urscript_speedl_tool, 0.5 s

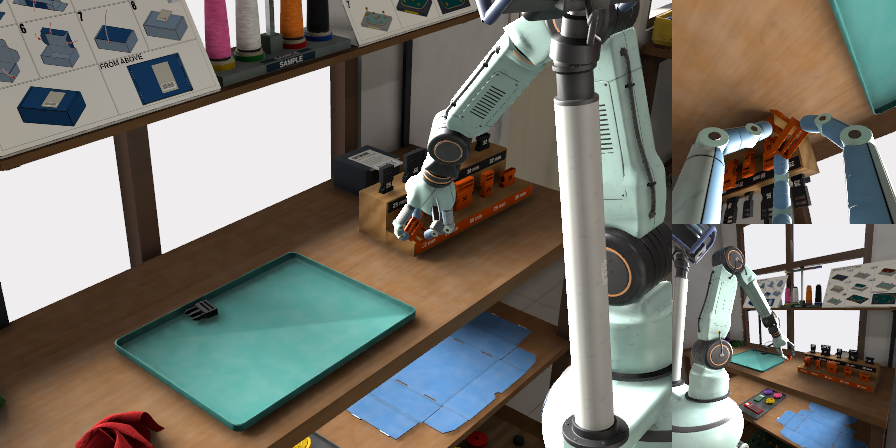R 153 775 1483, -17 90 39, -87 -32 37, 42, tips 0 -24 144, 29 13 146, -29 12 146. Base. Camera 879, 0 46 89, 100 1 0

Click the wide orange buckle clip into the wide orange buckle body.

speedl(in_tool([-0.248, -0.069, 0.037, -0.34, -0.18, 0.49]), a=5)
rq_move(207)
set_thumb([0.000, 0.000, 0.000])
set_index([0.000, 0.000, 0.000])
set_middle([0.000, 0.000, 0.000])
set_base([0.000, 0.000, 0.000])
